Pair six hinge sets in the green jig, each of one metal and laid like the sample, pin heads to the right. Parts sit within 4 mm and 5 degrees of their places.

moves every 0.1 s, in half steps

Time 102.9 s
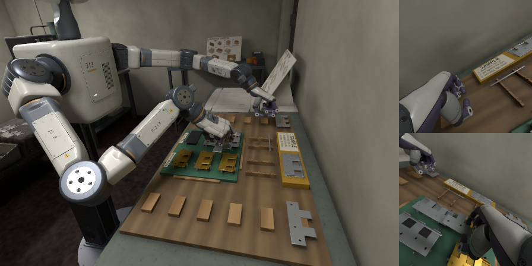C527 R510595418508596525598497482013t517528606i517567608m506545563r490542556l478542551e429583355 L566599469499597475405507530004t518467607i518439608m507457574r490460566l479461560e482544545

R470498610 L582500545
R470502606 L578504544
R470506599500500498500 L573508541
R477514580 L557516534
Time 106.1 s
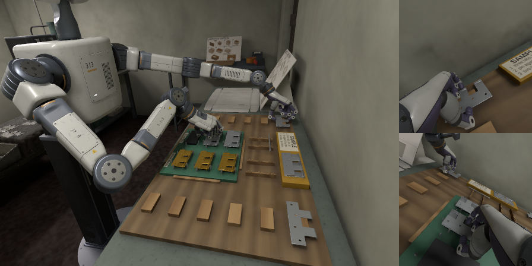C527 R503605448510596526598495482017t517525607i517569608m506545569r490540560l479539555e433591373 L586608481499597475405507529030t516484610i515422610m507457570r490460562l479461556e487551526

R510464478m500499505 L491452498t500497499i501503499m500500497r500499498l500500498
R519458453498500500500m500499504r500501503l500500503 L478434494t500496499i501504499m500500497r500499498l500500498e494464552
R530470423498500502500m500499503r500500502 L450440483t500495499i501505499m500500497r500499497l500500498e483460579
R540486403r500500502l500500502 L420464475m500500497l500499498
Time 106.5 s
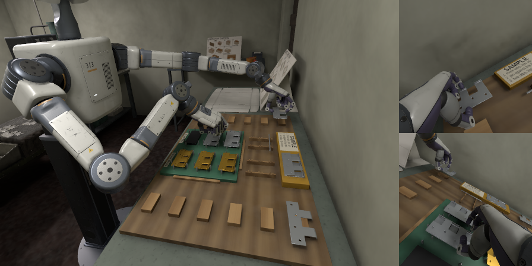C527 R507598437509596525598496482016t517525607i517569608m506543574r490540565l478539558e435587369 L580597479500597475405507529030t516484610i516422610m507457566r490459559l479460554e486545535

R546500391500500502500 L398484469r500499497l500499498
R548502389r500500501e480474437 L390492466m500499498l500499498
R548502389500500502500 L387498465m500499498
R548500389 L389500464r499499499l500499499
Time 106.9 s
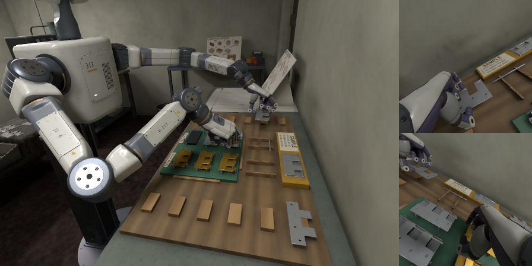C527 R517598415507597525598497482016t517525607i517569608m506543574r490540566l478539560e430582356 L559595472500597475405508529031t516484610i516422610m507456564r490458557l478459552e480542551

R549502387498500502500 L389500464
R548502389 L389502464
R548502389 L389500464e483500526
R548502389500500500500 L389498464e486498521
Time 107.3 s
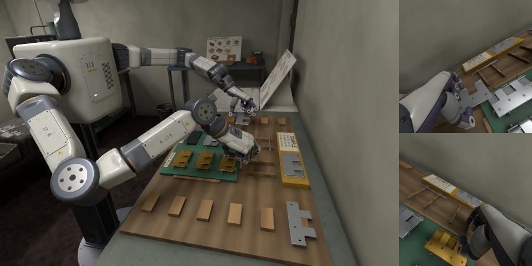C527 R526599393506597524598498482016t517525607i517569608m506543574r490540566l478539560e428577349 L537596466500597475405508529031t516484610i516422610m507456563r490457556l478458551e475543558

R547500387500500502500 L392500466
R548500389 L391500464
R548502389 L390500466
R546502391498500500500 L389500464
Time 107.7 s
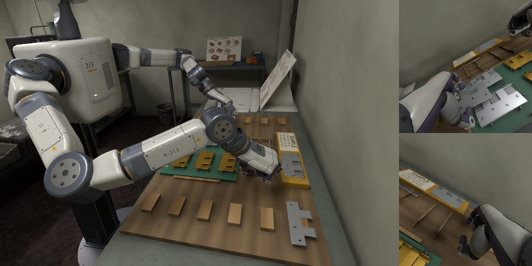C527 R535599371505597525598499483016t517525607i517569608m506543574r490540566l478539560e429572346 L515595459500597475405508529031t516484610i516422610m507456563r490457556l478458551e473544560

R546502391498500502500 L390500466498500502500e506512487
R548500389 L391500464e512510479
R547506393 L396504467
R542510400 L404510470
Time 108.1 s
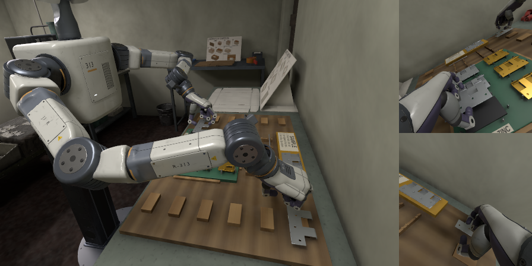C527 R543599352504597525599501483016t517525607i517569608m506543574r490540566l478539560e436565347 L496596453500597474404507529031t516484610i516422610m507456563r490457556l478458551e475547557

R529520431 L433520478
R515528462498502500500 L463526489
R506524487 L485522497
R504510497498500500500
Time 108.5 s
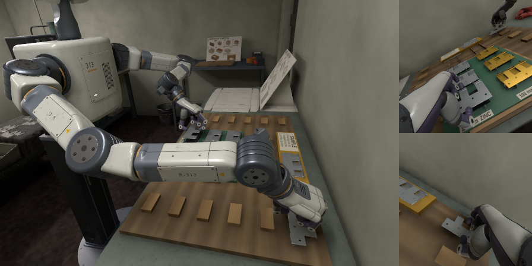C527 R547604342503597524598501482016t517525607i517569608m506543574r490540566l478539560e441561351 L486600451499597474404507529031t516484610i516422610m507456563r490457556l478458551e476552553

hold
hold
L502500500
L502504500
L500514502498500500500
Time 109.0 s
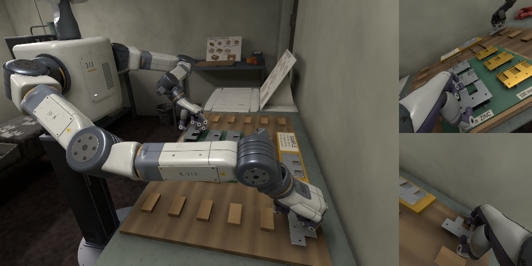C527 R547604342503597524598501483016t517525607i517569608m506543574r490540566l478539560e442560351 L487600451499597474404507529031t516484610i516422610m507456563r490457556l478458551e476553553

L500520502496500503500
L500524502
L500520500498500500500
L500516500
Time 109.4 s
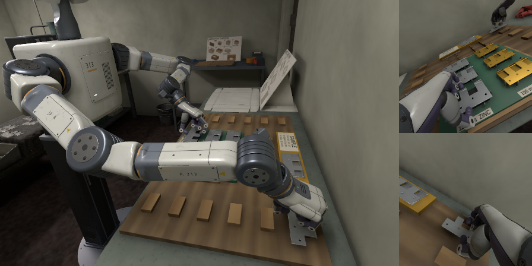C527 R547604342503597524598501483016t517525607i517569608m506543574r490540566l478539560e442561351 L487605451498596473404506529031t516484610i516422610m507456563r490457556l478458551e474555554

L500510500
L500506500
hold
hold
Lt500497500i500503499
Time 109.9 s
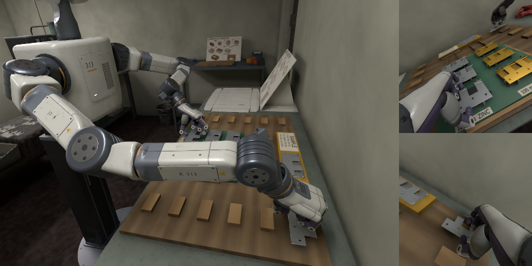C527 R547604342503597524598501483016t517525607i517569608m506543574r490540566l478539560e442561351 L487606451499596472404507529031t516484610i516422610m507456563r490457556l478458551e474556554

Lt500499500i500501500
Lt499502503i500498504
Li500498504
Lt499501502
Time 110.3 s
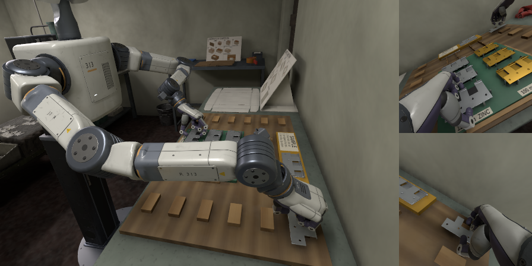C527 R547604342503597524598501483016t517525607i517569608m506543574r490540566l478539560e442561351 L487606451499596472404507529034t515486612i516420614m507456563r490457556l478458551e474556554

Lt500500501
L500496500t500500501
L500484500
L510472498e507480497
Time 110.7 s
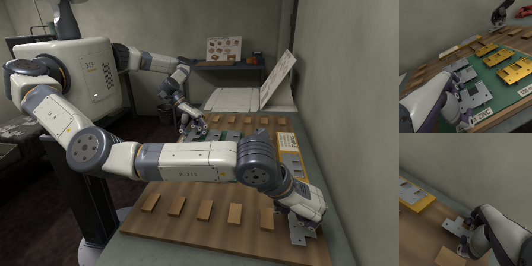C527 R547604342503597524598501483016t517525607i517569608m506543574r490540566l478539560e442561351 L487604451498596473404506529034t515487613i516420614m507456563r490457556l478458551e474555554

L531460490500500498500t501500500i500499500m500501503r500501502l500501502e515468493
L557462481t500501500i499498500m500500506r501503503l501502503
R500502498 L586476473501500496500t500502500m500501507r500502506l501502506
L604492470501500496500m500500506r500500504l500500504
